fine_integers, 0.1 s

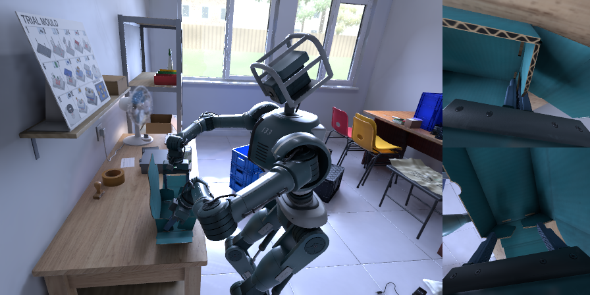R 452 -129 83, -2 0 -100, 100 1 -2, 85. L 471 87 33, 55 1 -84, -1 100 0, 3. Base. Camera 370 893 703, -10 -92 -38, -99 9 6
45193,-12851,8313,-21960,-22270,188,8477,47112,8747,3278,-124,25642,49,262,0,0,0

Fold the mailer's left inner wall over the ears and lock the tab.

45530,-12826,7614,-22133,-22251,-68,6977,47124,8750,2864,-80,25760,140,431,10,8,2
